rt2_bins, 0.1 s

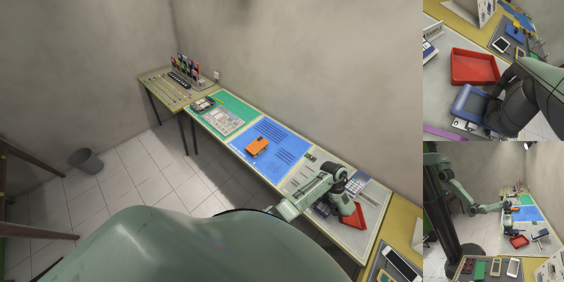R 618 -294 38, 7 -2 -100, -27 -96 0, 2, tips 22 41 128, 24 71 131, 8 54 76, -13 52 67. Base. Head 40 52. Camera 88 49 805, 47 40 -78, 64 -76 0

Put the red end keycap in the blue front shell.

0 128 128 128 128 128 128 246 128 128 128 128 128 128 128 128 128 128 128 128 128 128 128 128 128
